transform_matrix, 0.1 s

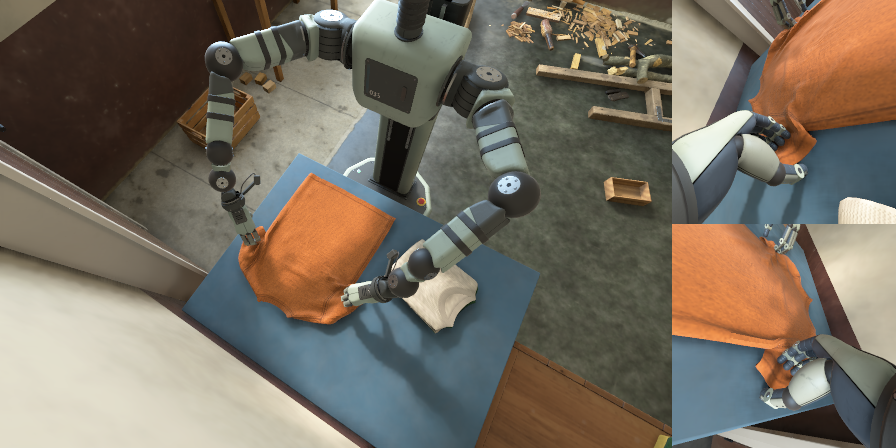R 596 -190 844, 1 0 -100, 61 79 0, 40, tips 13 13 105, 17 65 105, 3 65 105, -11 66 102. L 598 185 845, 0 0 -100, -61 79 0, 40, tips 12 -13 105, 18 -66 105, 4 -66 105, -10 -66 102. Base. Camera 737 241 1748, -30 -23 -93, -52 85 -5
right matrix: -0.792 0.611 0.008 0.596 0.611 0.792 -0.004 -0.190 -0.009 0.002 -1.000 0.844; gripper: 0.040; thumb: 0.013 0.013 0.105; index: 0.017 0.065 0.105; middle: 0.003 0.065 0.105; ring: -0.011 0.066 0.102
left matrix: -0.789 -0.615 0.000 0.598 -0.615 0.789 0.002 0.185 -0.002 0.002 -1.000 0.845; gripper: 0.040; thumb: 0.012 -0.013 0.105; index: 0.018 -0.066 0.105; middle: 0.004 -0.066 0.105; ring: -0.010 -0.066 0.102
base: 0.000 0.000 0.000

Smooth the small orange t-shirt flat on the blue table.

right matrix: -0.791 0.612 -0.001 0.595 0.611 0.791 -0.009 -0.191 -0.005 -0.007 -1.000 0.840; gripper: 0.034; thumb: 0.013 0.018 0.104; index: 0.018 0.063 0.105; middle: 0.003 0.064 0.105; ring: -0.011 0.061 0.102
left matrix: -0.789 -0.615 -0.004 0.598 -0.615 0.789 0.005 0.185 0.000 0.006 -1.000 0.843; gripper: 0.034; thumb: 0.013 -0.018 0.105; index: 0.018 -0.063 0.105; middle: 0.004 -0.064 0.105; ring: -0.010 -0.061 0.102
